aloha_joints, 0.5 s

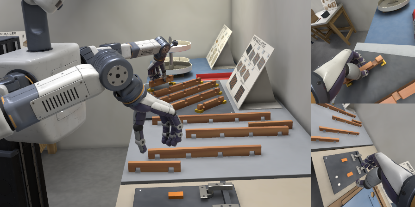R joints 100 70 -81 108 -71 70 164, 501 -261 224, 0 0 -100, 57 82 0, 50, tips 15 14 125, 21 79 126, 4 79 125, -12 80 122, -27 82 109. L joints 118 102 -114 40 53 -75 95, 131 946 57, 22 13 -97, 82 -55 11, 10, tips 17 -35 125, 23 -61 124, 3 -59 122, -13 -68 122, -27 -70 109. Torso joints 651. Base. Camera 806 -1104 598, -32 90 -30, 95 31 -6
[2.060, 1.784, -1.994, 0.703, 0.926, -1.309, 1.665, 0.11, 0.017, -0.035, 0.125, 0.023, -0.061, 0.124, 0.003, -0.059, 0.122, -0.013, -0.068, 0.122, -0.027, -0.070, 0.109, 1.744, 1.213, -1.422, 1.877, -1.237, 1.223, 2.860, 0.52, 0.015, 0.014, 0.125, 0.021, 0.079, 0.126, 0.004, 0.079, 0.125, -0.012, 0.080, 0.122, -0.027, 0.082, 0.109, 0.651, 0.000, 0.000, 0.000]

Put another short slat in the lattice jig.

[2.074, 1.796, -2.031, 0.700, 0.962, -1.270, 1.661, 0.00, 0.017, -0.060, 0.116, 0.022, -0.050, 0.119, 0.004, -0.049, 0.117, -0.013, -0.068, 0.122, -0.027, -0.070, 0.109, 1.744, 1.214, -1.422, 1.877, -1.237, 1.223, 2.860, 0.52, 0.015, 0.014, 0.125, 0.021, 0.079, 0.126, 0.004, 0.080, 0.125, -0.013, 0.081, 0.122, -0.027, 0.082, 0.109, 0.651, 0.000, 0.000, 0.000]
